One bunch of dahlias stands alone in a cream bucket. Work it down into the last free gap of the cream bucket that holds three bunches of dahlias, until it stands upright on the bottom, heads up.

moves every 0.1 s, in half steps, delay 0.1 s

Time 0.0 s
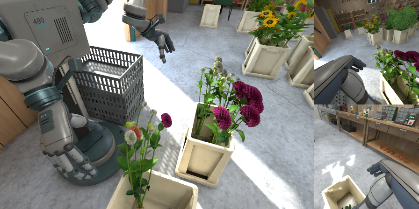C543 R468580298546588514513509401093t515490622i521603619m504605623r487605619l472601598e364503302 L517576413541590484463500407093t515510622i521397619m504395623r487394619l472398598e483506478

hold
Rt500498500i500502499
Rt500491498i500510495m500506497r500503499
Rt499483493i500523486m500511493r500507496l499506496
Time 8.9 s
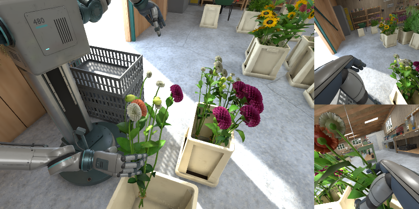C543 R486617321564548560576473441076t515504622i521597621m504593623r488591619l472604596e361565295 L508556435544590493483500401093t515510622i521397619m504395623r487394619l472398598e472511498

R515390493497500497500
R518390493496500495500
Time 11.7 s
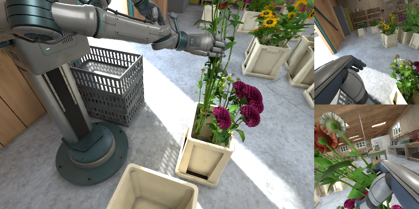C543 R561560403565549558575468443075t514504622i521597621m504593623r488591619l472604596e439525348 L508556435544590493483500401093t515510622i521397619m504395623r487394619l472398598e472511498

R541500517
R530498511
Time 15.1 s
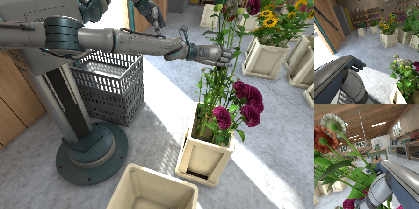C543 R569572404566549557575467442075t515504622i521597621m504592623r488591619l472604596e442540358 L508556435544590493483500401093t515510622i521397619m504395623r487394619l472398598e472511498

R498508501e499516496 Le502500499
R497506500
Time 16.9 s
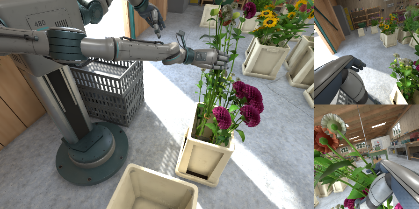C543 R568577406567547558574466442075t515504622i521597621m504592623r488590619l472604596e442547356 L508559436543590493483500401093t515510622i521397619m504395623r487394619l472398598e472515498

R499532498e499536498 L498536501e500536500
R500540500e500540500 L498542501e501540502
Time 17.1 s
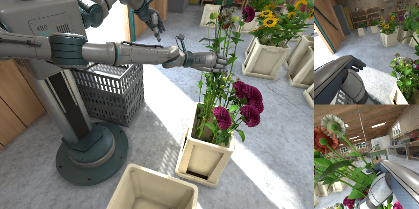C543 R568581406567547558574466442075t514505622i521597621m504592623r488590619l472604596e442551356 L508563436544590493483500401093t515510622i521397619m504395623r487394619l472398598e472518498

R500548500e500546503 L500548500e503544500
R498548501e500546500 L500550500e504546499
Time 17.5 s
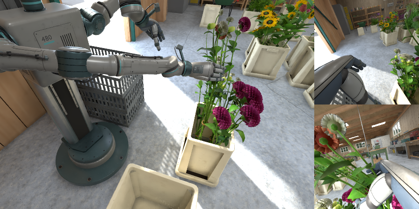C543 R568592406567547558574466442075t514505622i521597621m504592623r488591619l472604596e442561357 L508574436544590493483500401093t515510622i521397619m504395623r487394619l472398598e472528498

R499530498e500534497 L500532500e499536498
R499536498e499538498 L500540500e500540500
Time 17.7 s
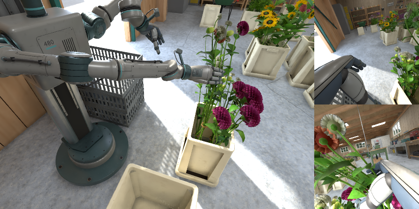C543 R568594406567547558574466442075t514505622i521597621m504592623r488591619l472604596e442563357 L508577436544590493483500401093t515510622i521397619m504395623r487394619l472398598e472530498

R500536500e500538500 L498540501e500538500
R500534500e500536500 L498536501e500536500
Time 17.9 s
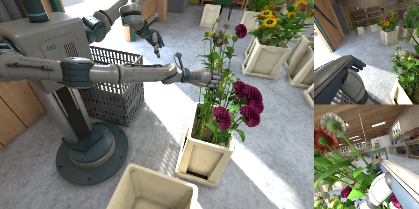C543 R568600406567547558574466442075t514505622i521597621m504593623r488591619l472604596e442569357 L508582436544590493483500401093t515510622i521397619m504395623r487394619l472398598e472536498

R498532501e500534500 L497534500e500536500
R497534500e500536497 L499536498e500538500
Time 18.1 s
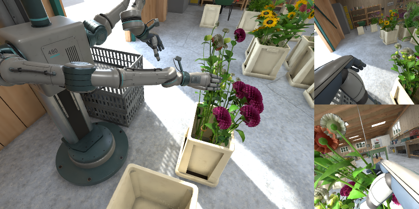C543 R568604406567547558574466442075t514505622i521597621m504593623r488591619l472604596e442573357 L508586436544590493483500401093t515510622i521397619m504395623r487394619l472398598e472540498

R500534500e500538497 L500538500e499538498
R502536499e500538500 L500540500e500540500
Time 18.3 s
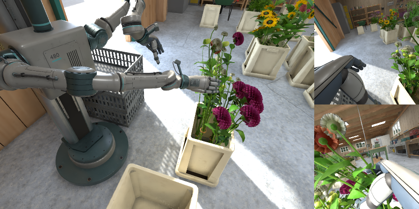C543 R568607406567547558574466442075t514505622i521597621m504592623r488591619l472604596e442575357 L508589436544590493483500401093t515510622i521397619m504395623r487394619l472398598e472543498

R498538501e500538500 L498538501e500540500
R497536500e500538497 L498538501e500538500
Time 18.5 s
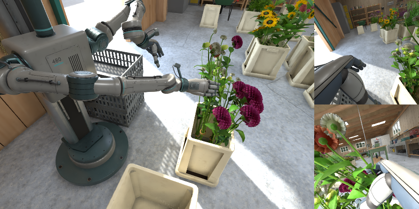C543 R568611406567547558574466442075t514505622i521597621m504593623r488591619l472604596e442580357 L508594436544590493483500401093t515510622i521397619m504395623r487394619l472398598e472547498

R499532498t501514499r500499500e500534497 L499534498e500536500
R499534498e500536500 L499538498e502538499
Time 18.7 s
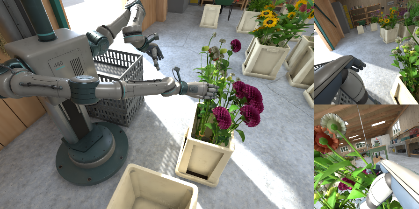C543 R568617406567547558574466442075t514505622i521597621m504592623r488591619l472604596e442586357 L508599436544590493483500401093t515510622i521397619m504395623r487394619l472398598e472553498

R500534500e500536500 L500536500e500538500
R500534500e500536500 L500536500e498538501
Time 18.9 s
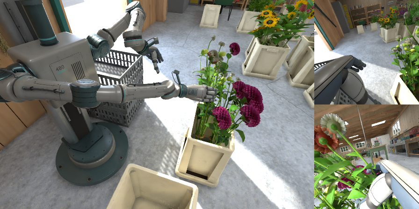C543 R568621406567547558574466442075t514505622i521598621m504592623r488591619l472604596e442590357 L508603436544590493483500401093t515510622i521397619m504395623r487394619l472398598e472557498

R500538500e500540500 L498540501e500540500
R499536498e499538498 L498536501e500538500
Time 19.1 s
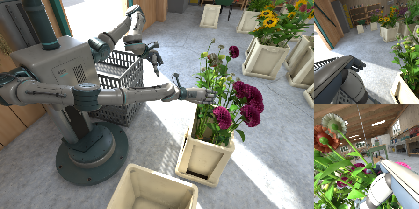C543 R568624406567547558574466442075t515505622i521598621m504592623r488591619l472604596e442592357 L508606436544590493483500401093t515510622i521397619m504395623r487394619l472398598e472560498

R500534500e500536497 L500536500e500536500
R500532500e500536500 L499536498e499536498
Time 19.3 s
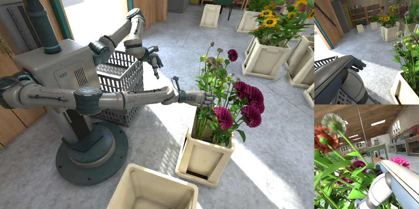C543 R568628406567547558574466442075t515505622i521598621m504592623r488590619l472604596e442596357 L508610436544590493483500401093t515510622i521397619m504395623r487394619l472398598e472564498

R500538500e500540500 L499540498e500540500
R500540500e499540498 L500540500e500542500
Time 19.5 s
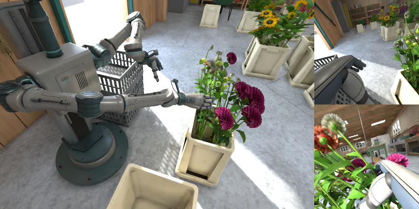C543 R568633406567547558574466442075t515505622i521598621m504592623r488590619l472604596e442603357 L508616435544590493483500401093t515510622i521397619m504395623r487394619l472398598e472570498

R499542498e500542497 L498542501e500544500
R500540500e500542497 L498542501e500542500
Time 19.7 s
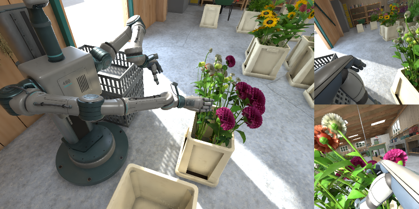C543 R568638407567547558574466442075t515505622i521598621m505592623r488590619l473604596e442607357 L508621436544590493483500401093t515510622i521397619m504395623r487394619l472398598e472575498

R502538499e500540500 L500542500e500540500
R500538500m500494500r500501500l497500500e500538500 L500540500e500540500
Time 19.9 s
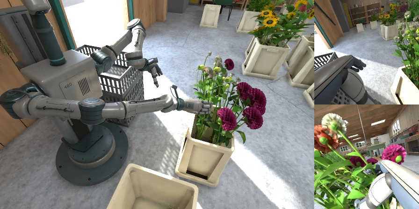C543 R568643407567547557574465442075t515505622i521598621m505592623r488590619l474604596e442612357 L508625436544590493483500401093t515510622i521397619m504395623r487394619l472398598e472579498

R500538497e500540497 L500538500e500540500
R502538499l499500500e500542497 L500538500e500540500
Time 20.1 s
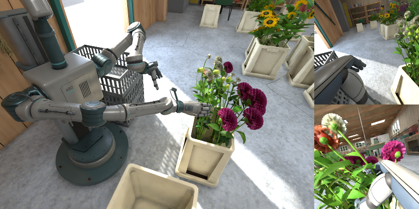C543 R568647406567547557574466442075t515505622i520598621m504592623r488591619l471603597e442616357 L508630436544590493483500401093t515510622i521397619m504395623r487394619l472398598e472584498

R500536500e499540498 L500538500e500540500
R500538500e500538500 L500540500e500540500
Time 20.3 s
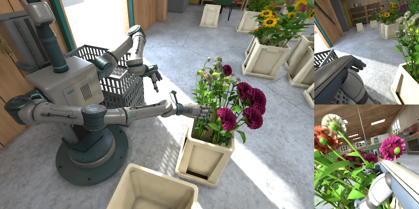C543 R568650406567547558574466442075t515504622i521597621m504592623r488591619l471604597e442619357 L508633436544590493483500401093t515510622i521397619m504395623r487394619l472398598e472586498

R500538500e500538500 L500540500e500540500
R500536500e499538498 L499538498e500538500
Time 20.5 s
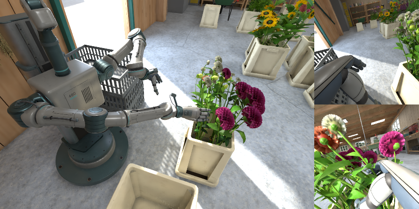C543 R568656406567547558574466442075t515504622i521597621m504592623r488591619l472603597e442625357 L508638436544590493483500401093t515510622i521397619m504395623r487394619l472398598e472593498

R499536498e500538497 L499536498e499538498
R500530500e500534497 L500530500e497536500
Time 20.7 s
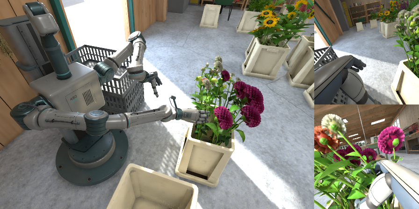C543 R568660406567547558574465442075t515505622i521597621m504592623r488591619l472603597e442629357 L508642435544590493483500401093t515510622i521397619m504395623r487394619l472398598e472597498

R500524500e500528497 L498524501e496530501
R498516501e500518497 L500518500e497520500
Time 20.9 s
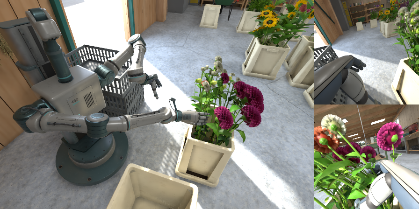C543 R568663406567547558574465442075t515505622i521598621m504592623r488591619l472603597e442633357 L508645436544590493483500401093t515510622i521397619m504395623r487394619l472398598e472600498

R500510500 L500510500e500512500
Rm501493500r500498500
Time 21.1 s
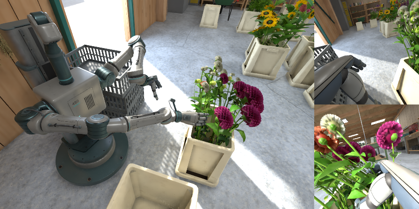C543 R568663407567547557574465443075t515505622i521598621m504593623r488591619l472603597e442633356 L508646436544590493483500401093t515510622i521397619m504395623r487394619l472398598e471601498

R500508500
hold
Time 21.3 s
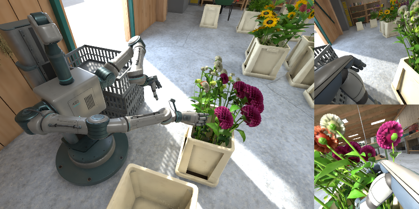C543 R568663406567547557574465443074t515506622i521598621m505593623r488590619l472603597e442634357 L508646436544590493483500401093t515510622i521397619m504395623r487394619l472398598e472602498

hold
R500500500500500500500
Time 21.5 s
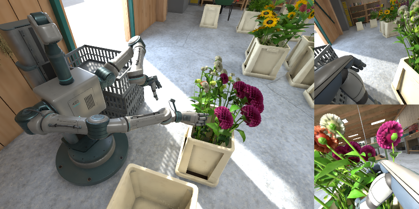C543 R568663407567547557574465443074t515506622i521598621m506593623r488590619l472603597e442634357 L508646436544590493483500401093t515510622i521397619m504395623r487394619l472398598e472602498

hold
L500502500
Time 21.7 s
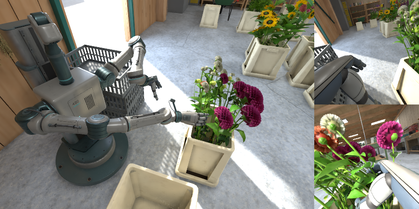C543 R568663407567547557574465443074t515506622i521598621m505592623r488589619l472603597e442634356 L508646436544590493483500401093t515510622i521397619m504395623r487394619l472398598e472602498

hold
hold
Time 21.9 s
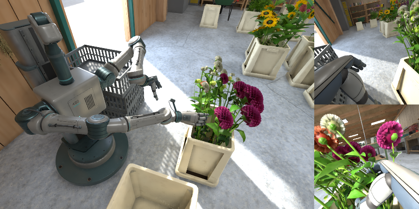C543 R568663407567547557574465443074t515506622i521598621m505592623r488589619l472603597e442634356 L508647436544590493483500401093t515510622i521397619m504395623r487394619l472398598e472602498

R500500500
Rt501513500i500497501m499492500r500501500
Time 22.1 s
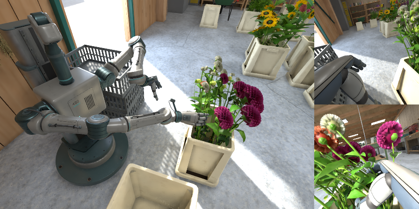C543 R568663407567547557574465443074t514506622i521598621m505592623r488589619l472603597e442634356 L508647436544590493483500401093t515510622i521397619m504395623r487394619l472398598e472602498

hold
hold
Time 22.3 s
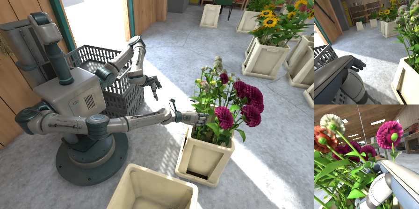C543 R568663407567547557574465443074t514506622i521597621m505592623r488590619l472603597e442634356 L508647436544590493483500401093t515510622i521397619m504395623r487394619l472398598e472602498

Rt501509500i500498501m500495500r500499500
Rt500502500i500499500m500499500
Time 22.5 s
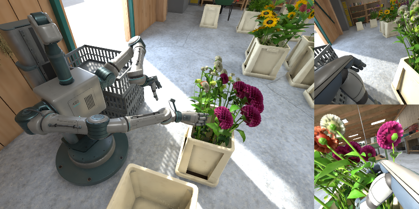C543 R568663407567547557574465443074t514506622i521597621m505592623r488590619l472603597e442634356 L508647436544590493483500401093t515510622i521397619m504395623r487394619l472398598e472602498

Rt500499500i500502500m500502500r500501500l500502499
Rt500497500i500504499m500504500r500504500l500504497
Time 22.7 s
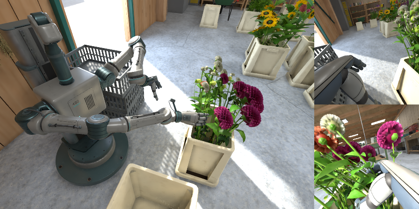C543 R568663407567547557574465443075t514505622i521597621m505593623r488589619l472603597e442634356 L508647436544590493483500401093t515510622i521397619m504395623r487394619l472398598e472602498

Rt500492500i500506498m500508500r500510500l500506495
Rt500482497i500514493m500514498r500514499l499510492
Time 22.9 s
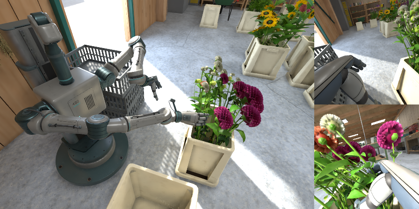C543 R568663407567547557574465443080t514503622i521600620m505595623r488592619l472606595e442634356 L508647436544590493483500401093t515510622i521397619m504395623r487394619l472398598e472602498

Rt500485498i500507496l500505496
Ri500502499m499507498r500507499l500500501
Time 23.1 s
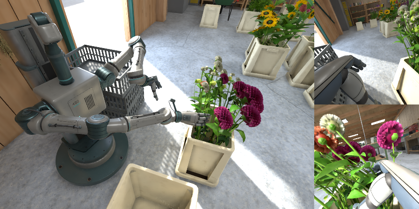C543 R568663406567547557574465443093t514492621i521608617m505604622r488602619l471612590e442634356 L508647436544590493483500401093t515510622i521397619m504395623r487394619l472398598e472602498

Rt501498500i500497501r500505499l500495505
Rl500493505
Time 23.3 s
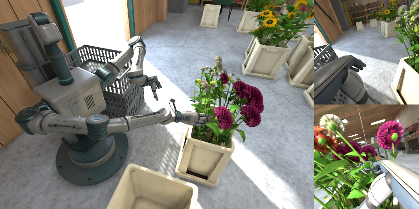C543 R568663406567547557574465443093t515487621i521607617m504608621r488606618l472611592e442634356 L508647436544590493483500401093t515510622i521397619m504395623r487394619l472398598e472602498

R497500497l500494504
R489496491501500502500
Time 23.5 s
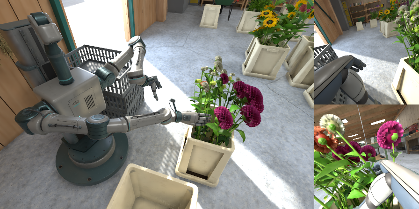C543 R568663406567547557574465443093t515487621i521607617m504608621r488608618l472607595e442634356 L508647436544590493483500401093t515510622i521397619m504395623r487394619l472398598e472602498

R481488482
R473478475
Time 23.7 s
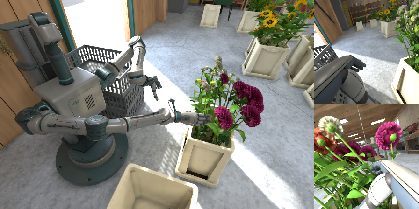C543 R566663405567547558574465442093t515487621i521607617m504608621r488608618l472605596e442632354 L508647436544590493483500401093t515510622i521397619m504395623r487394619l472398598e472602498

R464468468
R455460460
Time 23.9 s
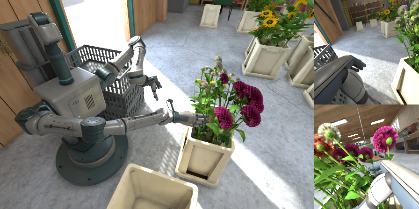C543 R562659401567547557574465442093t515487621i521607617m504608621r488608618l472605596e440626345 L508647436544590493483500401093t515510622i521397619m504395623r487394619l472398598e472602498

R449454454
R447450451
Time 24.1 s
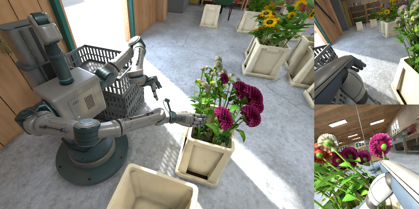C543 R556654396567547557574465442093t515487621i521607617m504608621r488608618l472605596e437620337 L508647436544590493483500401093t515510622i521397619m504395623r487394619l472398598e472602498

R448452452
R453458458
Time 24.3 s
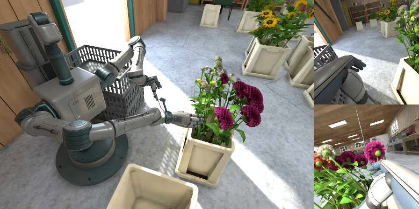C543 R550648391567547557574465442093t515487621i521607617m504608621r488608618l472605596e432614330 L508647436544590493483500401093t515510622i521397619m504395623r487394619l472398598e472602498

R463464466e465470456
R471472472e471478467
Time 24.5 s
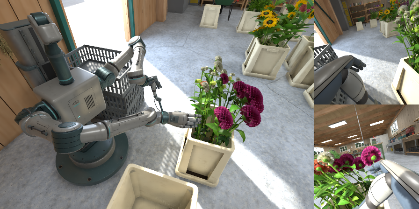C543 R546644387567547557574465442093t515487621i521607617m504608621r488608618l472605596e428611325 L508647436544590493483500401093t515510622i521397619m504395623r487394619l472398598e472602498

R479480481e480486477
R489490491
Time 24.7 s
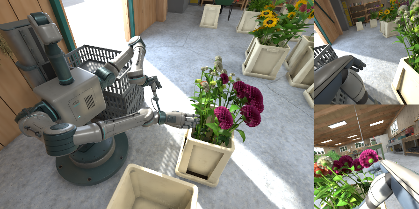C543 R543642385567547558574465442093t515487621i521607617m504608621r488608618l472605596e426609323 L508647436544590493483500401093t515510622i521397619m504395623r487394619l472398598e472602498

hold
hold
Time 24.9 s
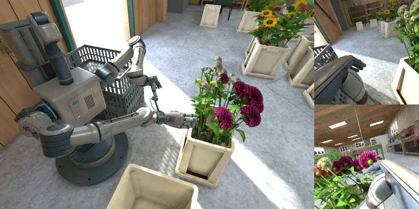C543 R543641385567547558574465442093t515487621i521607617m504608621r488608618l472605596e425609322 L508647436544590493483500401093t515510622i521397619m504395623r487394619l472398598e472602498

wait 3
R500502500
R501502502
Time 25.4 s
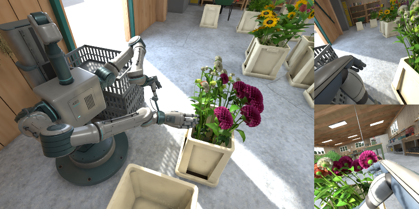C543 R543642385567547558574465442093t515487621i521607617m504608621r488608618l472605596e425609322 L508647436544590493483500401093t515510622i521397619m504395623r487394619l472398598e472602498

hold
hold
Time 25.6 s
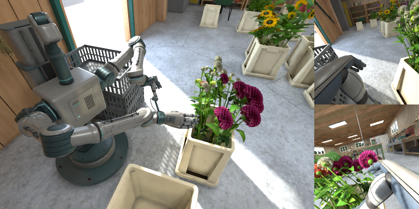C543 R543642385567547558574465442093t515487621i521607617m504608621r488608618l472605596e425609322 L508647436544590493483500401093t515510622i521397619m504395623r487394619l472398598e472602498

hold
hold
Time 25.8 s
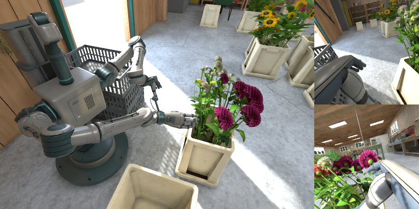C543 R543642385567547558574465442093t515487621i521607617m504608621r488608618l472605596e425609323 L508647436544590493483500401093t515510622i521397619m504395623r487394619l472398598e472602498

hold
hold
